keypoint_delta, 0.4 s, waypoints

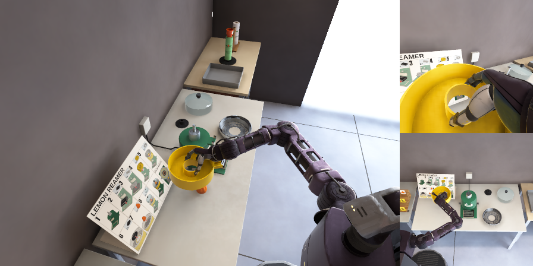R -47 814 604, -51 82 -28, -48 0 88, 63, tips 13 0 105, 20 76 105, 5 75 105, -8 36 47, -18 35 42. Base. Camera 1823, -1 72 70, 100 2 0

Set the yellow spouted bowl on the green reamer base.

R507455578470501535509500520t502528499i499485500m500484498r500500500l500500500 B500500500
